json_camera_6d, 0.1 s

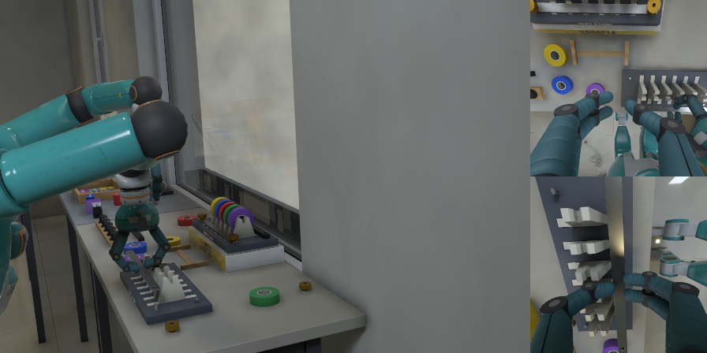R -259 196 1326, 5 98 19, -92 12 -37, 10, tips 0 -13 130, 12 14 131, -12 14 131. L -259 37 1479, 5 98 19, 35 16 -92, 15, tips 0 17 146, 12 -16 147, -12 -16 147. Base. Camera 487, -6 -98 -18
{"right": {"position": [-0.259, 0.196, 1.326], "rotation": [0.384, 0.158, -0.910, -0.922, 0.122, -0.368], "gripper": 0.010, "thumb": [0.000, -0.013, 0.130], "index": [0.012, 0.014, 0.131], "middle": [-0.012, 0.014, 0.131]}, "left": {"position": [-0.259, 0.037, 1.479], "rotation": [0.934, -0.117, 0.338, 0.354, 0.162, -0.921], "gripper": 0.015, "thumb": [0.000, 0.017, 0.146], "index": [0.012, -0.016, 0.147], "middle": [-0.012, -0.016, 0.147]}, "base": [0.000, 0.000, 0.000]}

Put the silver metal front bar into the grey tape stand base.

{"right": {"position": [-0.260, 0.199, 1.328], "rotation": [0.384, 0.149, -0.911, -0.922, 0.120, -0.368], "gripper": 0.000, "thumb": [0.000, 0.001, 0.120], "index": [0.012, 0.002, 0.125], "middle": [-0.012, 0.002, 0.125]}, "left": {"position": [-0.259, 0.037, 1.479], "rotation": [0.934, -0.116, 0.338, 0.354, 0.162, -0.921], "gripper": 0.016, "thumb": [0.000, 0.016, 0.146], "index": [0.012, -0.016, 0.147], "middle": [-0.012, -0.015, 0.147]}, "base": [0.000, 0.000, 0.000]}
